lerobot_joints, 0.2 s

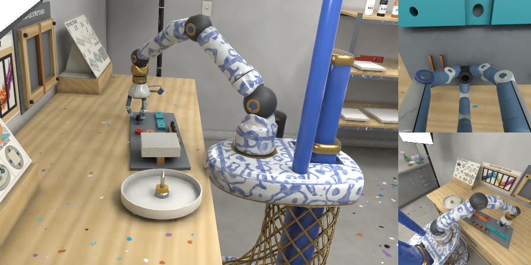R joints 36 46 -4 80 4 55 -107, 490 -345 890, 0 1 -100, 41 91 1, 17, tips 0 -16 145, 15 9 145, -14 8 146. Torso joints 531. Base. Camera 357 1231 1475, -8 -92 -38, -100 5 8
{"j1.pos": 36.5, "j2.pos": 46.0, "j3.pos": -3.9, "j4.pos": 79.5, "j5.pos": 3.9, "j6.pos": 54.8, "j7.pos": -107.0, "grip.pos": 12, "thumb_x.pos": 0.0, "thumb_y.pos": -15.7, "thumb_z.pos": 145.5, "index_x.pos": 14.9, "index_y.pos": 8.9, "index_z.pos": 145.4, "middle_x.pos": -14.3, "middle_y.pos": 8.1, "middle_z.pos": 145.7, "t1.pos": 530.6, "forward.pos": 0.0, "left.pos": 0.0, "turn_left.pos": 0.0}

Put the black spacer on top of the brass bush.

{"j1.pos": 36.3, "j2.pos": 44.1, "j3.pos": -3.9, "j4.pos": 79.8, "j5.pos": 3.8, "j6.pos": 56.3, "j7.pos": -106.7, "grip.pos": 1, "thumb_x.pos": 0.0, "thumb_y.pos": 3.2, "thumb_z.pos": 134.4, "index_x.pos": -8.4, "index_y.pos": -4.8, "index_z.pos": 129.2, "middle_x.pos": 10.0, "middle_y.pos": -5.5, "middle_z.pos": 128.6, "t1.pos": 530.7, "forward.pos": 0.0, "left.pos": 0.1, "turn_left.pos": 0.0}
